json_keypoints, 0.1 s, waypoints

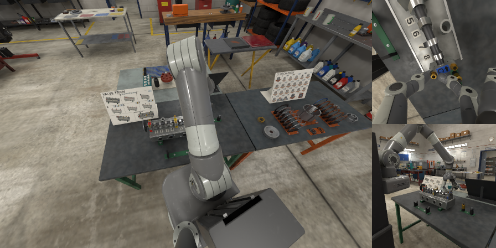R 495 -249 206, 0 0 -100, 76 -65 0, 19, tips 0 -22 175, 30 123 159, 0 20 178, -30 125 157. Base. Head -26 55. Camera 5 125 959, 52 -25 -82, -44 -90 0
{"arm": {"points": [494.5, -248.8, 326.1, 480.1, -236.3, 206.0, 509.5, -261.4, 206.1], "thumb": [0.0, -21.9, 175.5], "index": [30.3, 123.0, 158.5], "middle": [0.0, 20.1, 178.5], "ring": [-30.3, 124.7, 157.1]}, "base": [0.0, 0.0, 0.000], "head": [-0.459, 0.957]}

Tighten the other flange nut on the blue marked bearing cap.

{"arm": {"points": [495.1, -248.1, 325.9, 476.7, -252.3, 205.8, 513.9, -243.7, 205.9], "thumb": [0.0, -22.2, 175.4], "index": [30.3, 125.0, 156.6], "middle": [0.0, 19.5, 178.4], "ring": [-30.3, 123.7, 157.5]}, "head": [-0.441, 0.965]}
